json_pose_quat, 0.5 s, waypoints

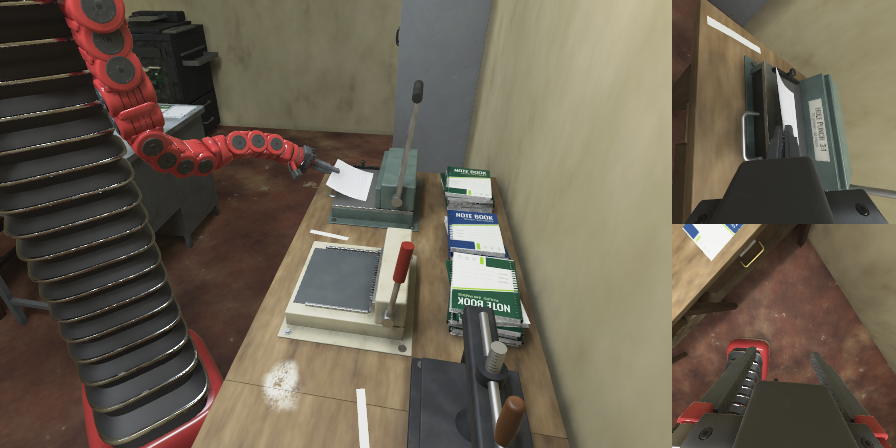R 622 -355 1169, 0 0 -100, 0 -100 0, 80. L 88 737 895, 22 84 -50, 39 39 83, 2. Camera 1107 73 1495, -70 45 -55, 55 83 -2
{"right": {"position": [0.622, -0.355, 1.169], "rotation": [0.001, -1.000, 0.000, 0.001], "gripper": 0.080}, "left": {"position": [0.088, 0.737, 0.895], "rotation": [0.005, -0.233, -0.835, -0.499], "gripper": 0.002}}

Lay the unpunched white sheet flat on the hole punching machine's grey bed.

{"right": {"position": [0.622, -0.356, 1.170], "rotation": [0.000, -1.000, 0.000, -0.001]}, "left": {"position": [0.117, 0.765, 0.871], "rotation": [0.008, -0.231, -0.836, -0.497], "gripper": 0.000}}
